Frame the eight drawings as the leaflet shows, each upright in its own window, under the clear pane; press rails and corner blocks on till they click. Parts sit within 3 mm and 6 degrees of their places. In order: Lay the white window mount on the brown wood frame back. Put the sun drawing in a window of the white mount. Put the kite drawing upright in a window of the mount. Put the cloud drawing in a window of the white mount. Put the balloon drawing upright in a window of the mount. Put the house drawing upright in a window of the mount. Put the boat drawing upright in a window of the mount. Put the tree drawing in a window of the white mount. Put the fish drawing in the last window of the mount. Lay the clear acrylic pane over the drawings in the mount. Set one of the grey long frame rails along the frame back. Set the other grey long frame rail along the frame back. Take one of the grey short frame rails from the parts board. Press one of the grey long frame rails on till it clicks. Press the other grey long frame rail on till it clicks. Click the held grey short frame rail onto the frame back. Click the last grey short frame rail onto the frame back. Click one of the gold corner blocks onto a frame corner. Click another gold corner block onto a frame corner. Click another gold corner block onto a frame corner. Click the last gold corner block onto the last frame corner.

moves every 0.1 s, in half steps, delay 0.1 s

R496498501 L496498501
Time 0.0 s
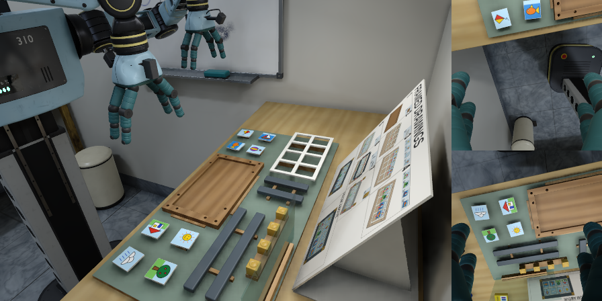C530 R455559384500600500563500578112t519434631i519566631m481566631r481434631e383492363 L478554478500600500437500423112t519566631i519434631m481434631r481566631e439532534

B503503503
B512509509
R500500500 L500500500 B524519518
B534528526
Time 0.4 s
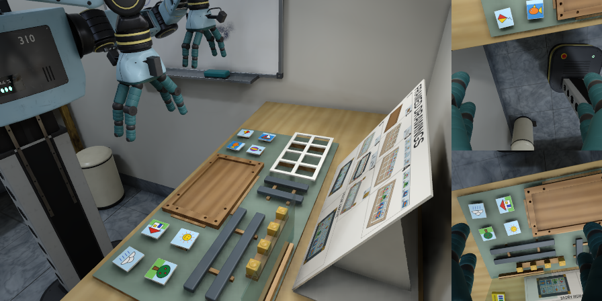C530 R459559386500600500562500579112t519434631i519566631m481566631r481434631e386492363 L480553480500600500438500421112t519566631i519434631m481434631r481566631e440532535

B541535532
B546538535
B547539536
B544536534
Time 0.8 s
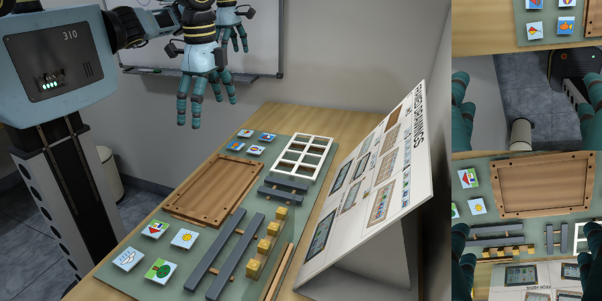C530 R489560397499600500554500584112t519434631i519566631m481566631r481434631e414492367 L500554492500600500446500416112t519566631i519434631m481434631r481566631e453532543

B538531529
B529524523
B518515514
hold
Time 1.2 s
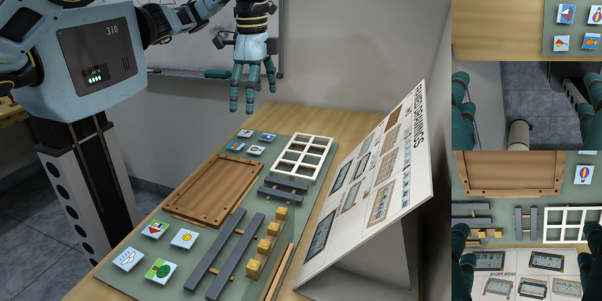C530 R511560409499600500547501588112t519434631i519566631m481566631r481434631e440492373 L515554504500600500453500412112t519566631i519434631m481434631r481566631e464532552

hold
hold
hold
hold
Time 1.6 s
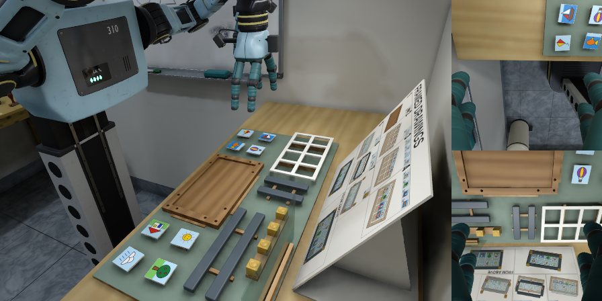C530 R510559408500600500547500588112t519434631i519566631m481566631r481434631e443491373 L514553504500600500453500412112t519566631i519434631m481434631r481566631e466532553

hold
hold
hold
R494498498
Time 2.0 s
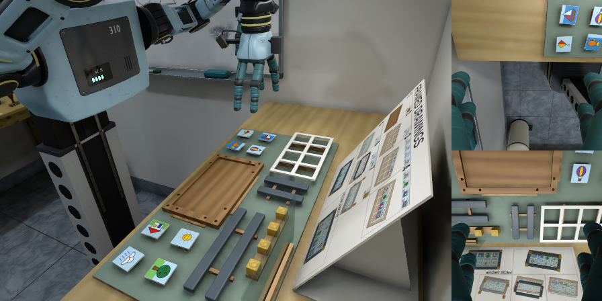C530 R511560409499600500547500588112t519434631i519566631m481566631r481434631e444492374 L515554505500600500453500412112t519566631i519434631m481434631r481566631e466532553

E488503
E462508
E432515
E414519
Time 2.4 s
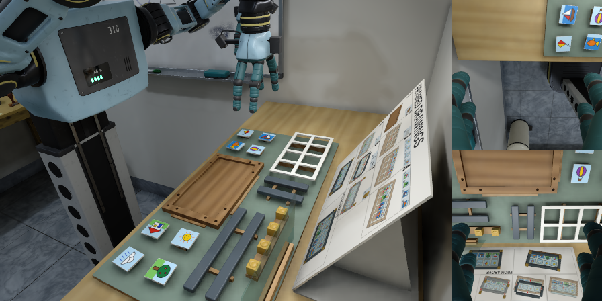C530 R511560409500600500547500588112t519434631i519566631m481566631r481434631e444492374 L515554505500600500453500412112t519566631i519434631m481434631r481566631e466532553

E417518
E442512
hold
hold
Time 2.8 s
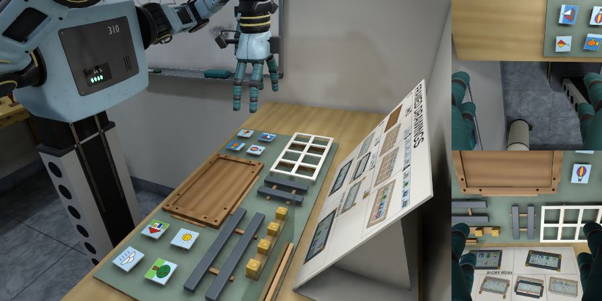C530 R511560409500600500547500588112t519434631i519566631m481566631r481434631e444492374 L515553505500600500453500412112t519566631i519434631m481434631r481566631e466532553

hold
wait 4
L497500499
L500502500498504501500
L501506502496508502500
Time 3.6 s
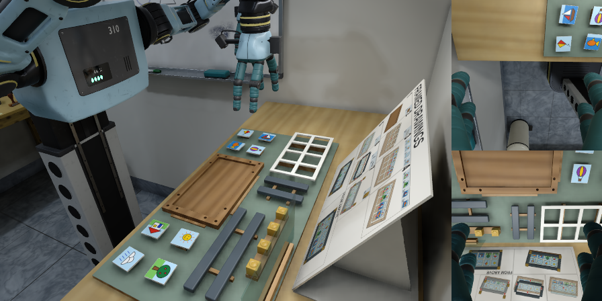C530 R511560409500600500547500588112t519434631i519566631m481566631r481434631e444492374 L515554505500600500453500412112t519566631i519434631m481434631r481566631e466532553

L503512503493514503500e501516497
L508518503490520502500e499522498
L511524504486526504500e497528499
L513530500484534503500e500532496
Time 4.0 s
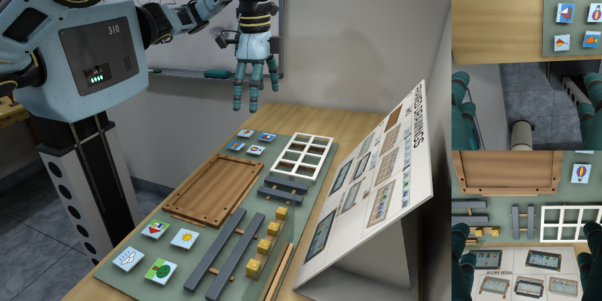C530 R511560409500600500547500588112t519434631i519566631m481566631r481434631e444492374 L516555505498600497447496415112t519566631i519434631m481434631r481566631e465533553

L516536497479540503500e503542492
L520544491475548503500e508548488
L522550481471554500500e510552484
L526556470471562498500e517556479
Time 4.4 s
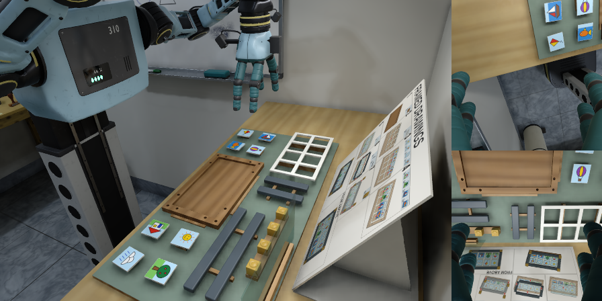C530 R511560409500600500547500588112t519434631i519566631m481566631r481434631e444492374 L519561505494599487431486429112t519566631i519434631m481434631r481566631e466540552

L526560457467568495500e521556475
L529564443465576492500e531558466
L530564427464582488500e538560458
L531562409461590483500e547556450
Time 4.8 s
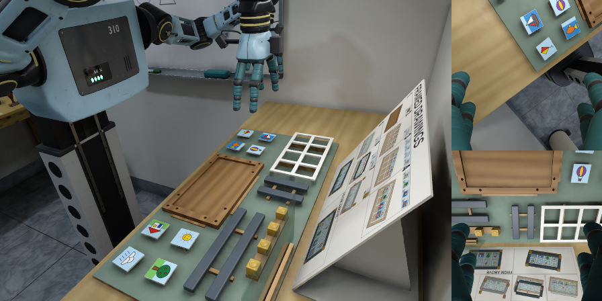C530 R511560409500600500547500588112t519434631i519566631m481566631r481434631e444492374 L523571499487595473410477462112t519566631i519434631m481434631r481566631e469548548

L530556394461596478500e556550441
L529550381464600475500e565540435
L528542370466604469500e570530428
L526532365471606465500e575516424
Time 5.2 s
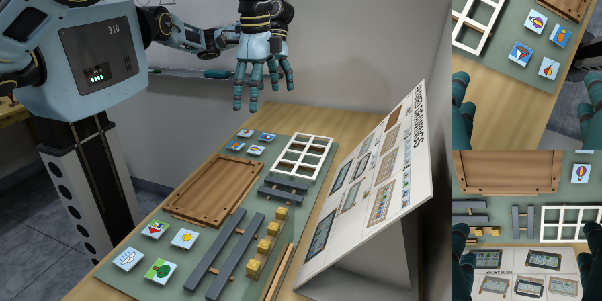C530 R511560409500600500547500588112t519434631i519566631m481566631r481434631e444492374 L529580483479590463403484516112t519566631i519434631m481434631r481566631e477556540

L524522366473608462500e576502421
L520514372479608459500e574486422
L520506381485606458500e570472424
L521500393492604458500e568458427
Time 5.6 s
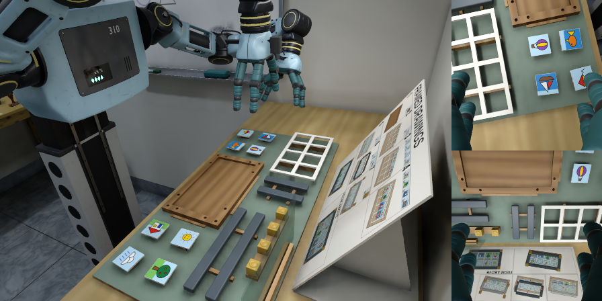C530 R511560409500600500547500588112t519434631i519566631m481566631r481434631e443492374 L533585462473589464429506570112t519566631i519434631m481434631r481566631e490558527

L524494410496598458500e561448432
L527488426500592458500e555442437
L531484442506586460500e547436443
L533480456511578462500e540432448
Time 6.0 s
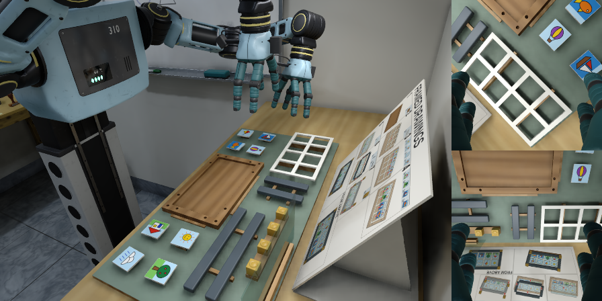C530 R511560409500600500547500588112t519434631i519566631m481566631r481434631e443492374 L537586446476594476481520596112t519566631i519434631m481434631r481566631e500550515

L537478470515570465500e531434457
L537476481514560469500e524440462
L535476490514550474500e517450470
L531476497513542476500e513454476
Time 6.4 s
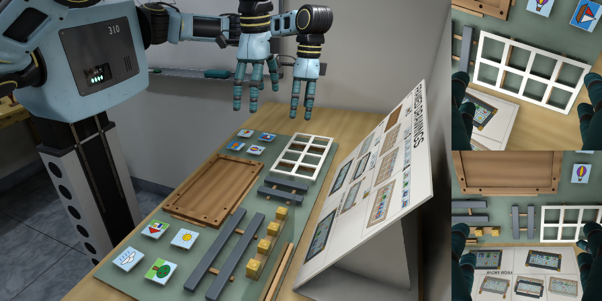C530 R511560409500600500547500588112t519434631i519566631m481566631r481434631e443492374 L543583441488599490525512596112t519566631i519434631m481434631r481566631e506540508

L527480501511532482500e510462480
L519484502509522487500e507470486
L512488501507514492500
hold
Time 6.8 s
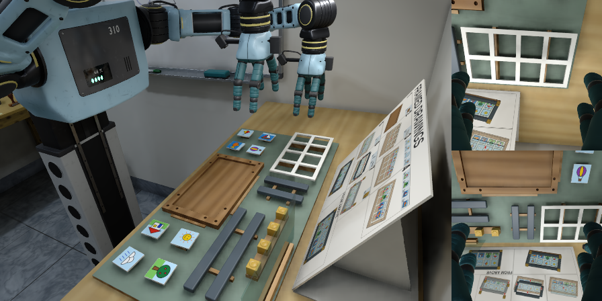C530 R511560409500600500547500588112t519434631i519566631m481566631r481434631e443492374 L549580441498600498545502589112t519566631i519434631m481434631r481566631e508533505

L499496498501502497500
hold
hold
hold
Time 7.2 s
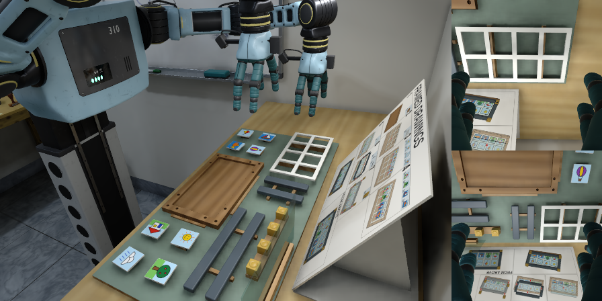C530 R511560409500600500547500588112t519434631i519566631m481566631r481434631e443492374 L550579441500600500547500588112t519566631i519434631m481434631r481566631e508532504

hold
hold
L496498500
L493496499
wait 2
L497498499
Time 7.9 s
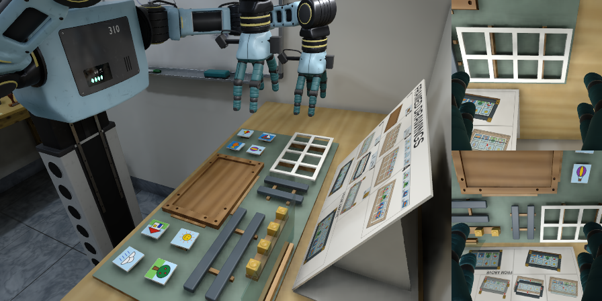C530 R511560409500600500547500588112t519434631i519566631m481566631r481434631e443492374 L549579441500600500547500588112t519566631i519434631m481434631r481566631e508532505

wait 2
R475504474t500508500i500492500m500492500r500508500 L497528499t500492500i500508500m500508500r500492500
R451512450500498500500t500512500i500488500m500488500r500512500 L497558499t500488500i500512500m500512500r500488500
R423518419500496500500t500511500i500489500m500489500r500511500 L496594500t500489500i500512500m500512500r500489500
R405524398t500503500i500499500m500499500r500501500 L497612499t500489500i500511500m500511500r500489500
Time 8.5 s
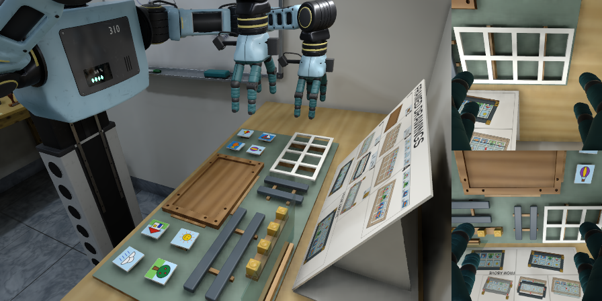C530 R509560406500600500547500588102t519442632i519559632m481559632r481441632e442490371 L549583441500600500547500588102t519559631i519440631m481440631r481560632e508534505

R395528386500494500500t500509501i500485502m500485502r500515502 L496610500t500489500i500511500m500511500r500489500
R391530383t500503500i500496500m500496500r500504500 L498594501t500489500i500511500m500511500r500489500
R389532384501494502500t500502499i500498499m500498499r500502499 L496560502t500489500i500511500m500511500r500489500
R389534384501494502500t500503500i500497500m500497500r500503500 L498530501t500491500i500511500m500511500r500489500
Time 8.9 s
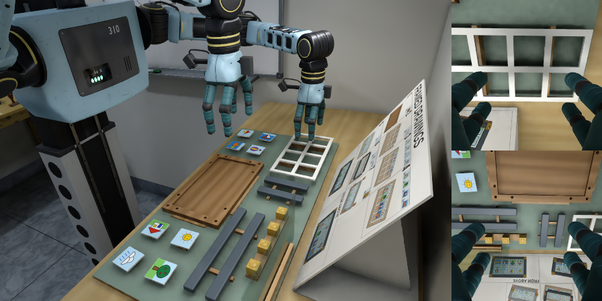C530 R494565389501600500545500590082t519451632i519548633m481548633r481452633e429484354 L549600440499600500547500588075t519545631i519454631m481454631r481547631e507540504

R389536384499494503500t500517500i500476499m500476499r500524499 Lt500492499i500512499m500512499r500488499
R394540388499494503500t500499500i500501499m500501499r500499499e401536400 Lt500497500i500503500m500503500r500497500
R407542404e414560403 Lt500490499i500513498m500513498r500487498
R427540423499496503500e429572414 Lt500501500i500499500m500499500r500501500
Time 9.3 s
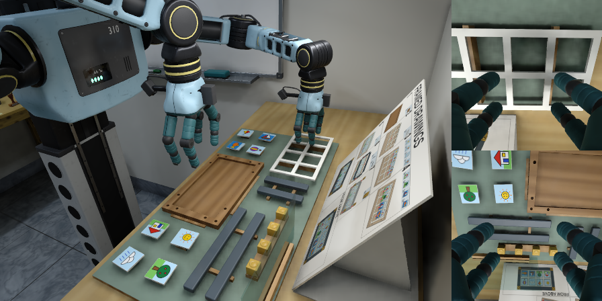C530 R476570370501600500542499591063t519459632i519538632m481538632r481462632e413484339 L549604441500600500547500588053t519535631i519465631m481465631r481535631e507542504

R453528451e455554446 Lr500502500
hold
hold
hold
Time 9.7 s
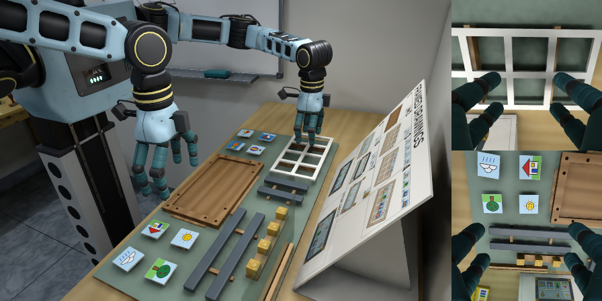C530 R467576360500600501540499592084t519450631i519550631m481550631r481450631e403494328 L549604440500600500547500588053t519535631i519466631m481466631r481535631e507542504

R498500501
hold
hold
hold
R496500500
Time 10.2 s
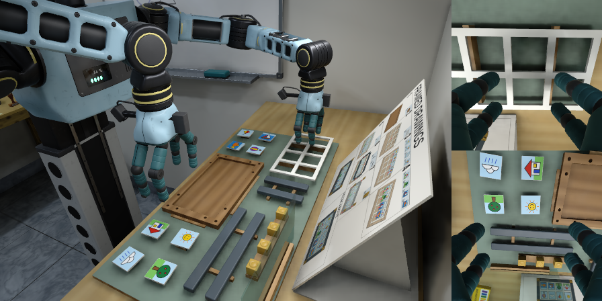C530 R467576360500600500540500592085t519450631i519550631m481550631r481450631e403494327 L549604440500600500547500588055t519536631i519465631m481465631r481535631e507542504

hold
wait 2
L495530504
R498498501 L493556508e496516500
L493562510e497516497
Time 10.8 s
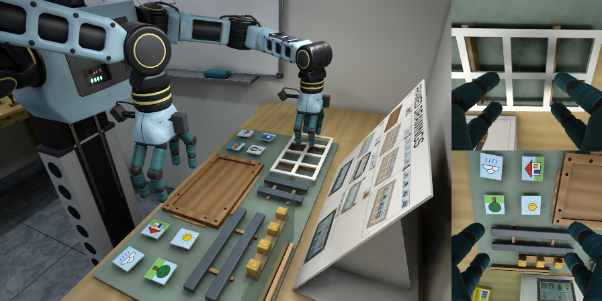C530 R467576360500600500540500592085t519450631i519550631m481550631r481450631e403494327 L549606441500600500547500588055t519536631i519465631m481465631r481535631e507542504

L494544507
L497522503
hold
hold
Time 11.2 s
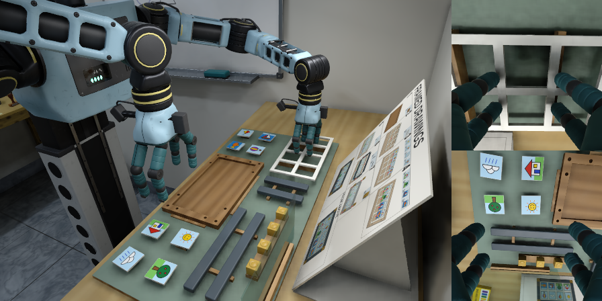C530 R467576360500600500540500592085t519450631i519550631m481550631r481450631e403494327 L549613442500600500547500588055t519536631i519465631m481465631r481535631e506544504

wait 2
R498516501500480500500t500511500i500488500m500488500r500512500e506526489 L498502501t500495500i500505500m500505500r500495500
R497534503500456500500e509552476
R497552503500428500500t500511500i500488500m500488500r500512500e513566472 Lt500495500r500495500
R498560505500410500500t500511500i500488500m500488500r500512500e517558479 Lt500495500i500505500m500505500r500495500
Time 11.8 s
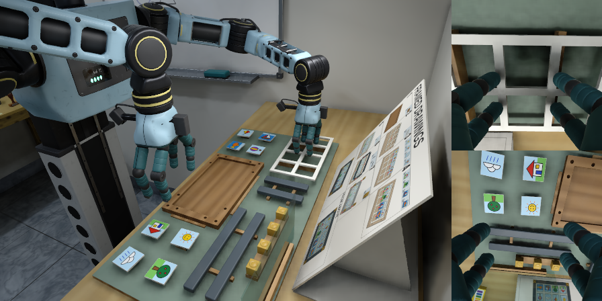C530 R467578360500600500532500595069t519458631i519543631m481543631r481457631e404497326 L549613442500600500547500588051t519534631i519466631m481466631r481534631e506544504

R498564505499398498500t500511500i500488500m500488500r500512500e518544487 Lt500495500i500505500m500505500r500495500
R499564507499392498500t500512500i500488500m500488500r500512500e521536493 L498504501t500498500i500505500m500505500r500495500
R499564507499390498500t500503499i500495499m500495499r500505499e520532495 L498504501500502500500t500499500i500505500m500505500r500495500
R498566505500390500500t500504500i500496500m500496500r500504500e522536496 Lt500501500i500505500m500505500r500495500
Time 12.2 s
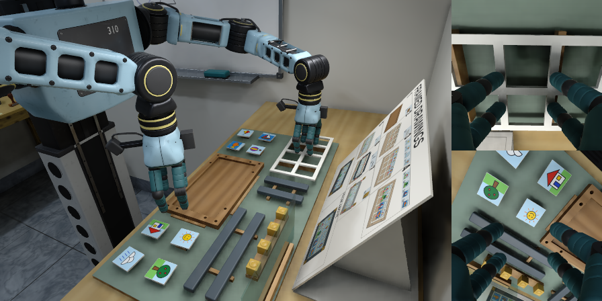C530 R467588361500600500479500598043t519471632i519530631m481530631r481471631e406505323 L549613442500600500547500588045t519531631i519469631m481469631r481531631e506544504

R498570505500392500500t500504499i500495499m500495499r500505499e518552492 Lt500497499i500505499m500505499r500495499
R498572505500394500500t500509498i500489498m500489498r500511498 L498502501t500492498i500511497m500511497r500488497
R498570505502410499500t500503500i500497500m500497500r500504500 L498494501t500487497i500517495m500517495r500481495
R498562505501428497500t500498501i500502501m500502501r500498501 L494484501i500518495
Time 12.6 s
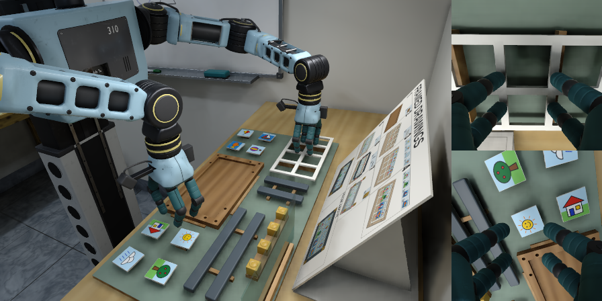C530 R467599362499600500427500568030t519477630i519523630m481523630r481477630e410512322 L549613441500600500548500588045t519531631i519470631m481470631r481531631e506544504

R497542503499456498500 L472474493m500518496
R496522502499478498500 L446468483
L412472472
L388478461
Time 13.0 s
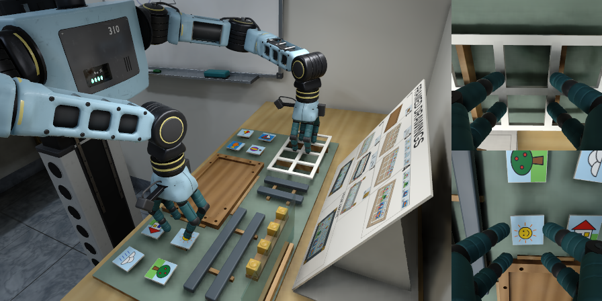C530 R467607362500600500409500542033t519475631i519524631m481524631r481476631e412517322 L546610441500600500548500588045t519531631i519470631m481470631r481531631e506543506

L373486457
R498500501 L365490454
L363494455
L362498453e504510474
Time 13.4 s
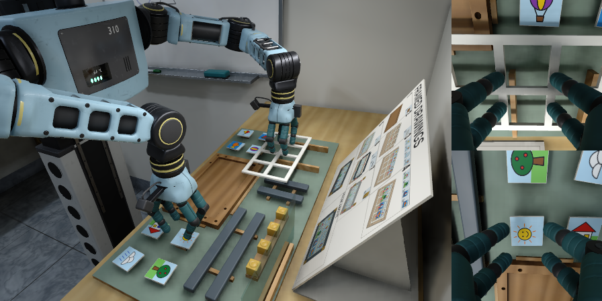C530 R467608362500600500409500541033t519475631i519524631m481524631r481476631e412517322 L527607434501600500548500588045t519531631i519470631m481470631r481531631e505544507

L363502455
L365506456
L383512461
L405516471
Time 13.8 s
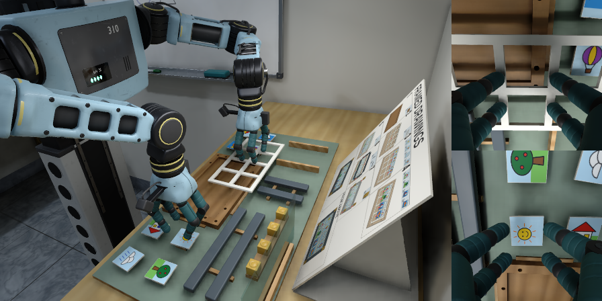C530 R467608362500600500409500541033t519475631i519524631m481524631r481476631e412517322 L506608427501600500548499588045t519531631i519470631m481470631r481531631e506546503

L441514483
L470508492
L488502499
hold
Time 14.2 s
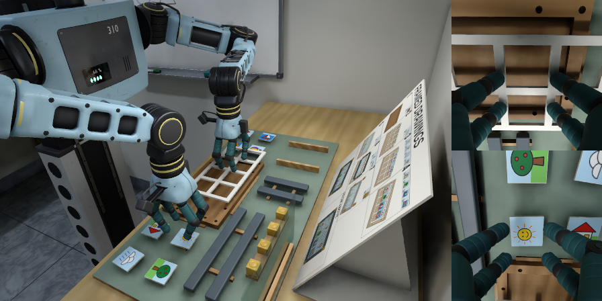C530 R467608362500600500409500541033t519475631i519524631m481524631r481476631e412517322 L494610423500600500548500588045t519531631i519470631m481470631r481531631e506549498

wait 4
R499498503 L501500502
hold
hold
hold
R499522503 L468508479503498503500
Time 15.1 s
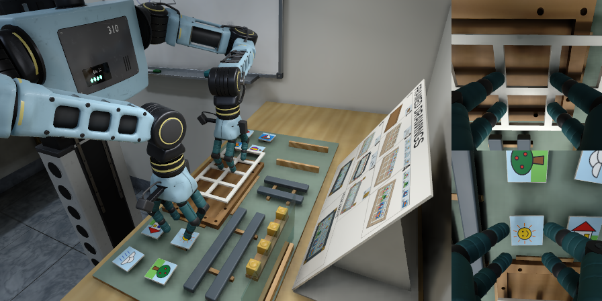C530 R467607363500600500409500541033t519475631i519524631m481524631r481476631e412517322 L494610423500600500548500588045t519531631i519470631m481470631r481531631e506549498

R497544503e514530502 L443518458506500504500
R497550503e511538499 L443524458506500504500
R498538501e503534497 L464522470
R497520499 L486514484
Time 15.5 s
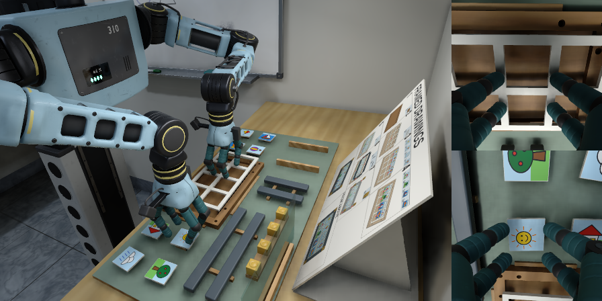C530 R467613363500600500409500541033t519475631i519525631m481525631r481476631e414520322 L488612418498600503548498588045t519531631i519470631m481470631r481531631e505552491

L496508491
R499502503 L500506496497500499500
L499508498497500497500
L499510503496500495500
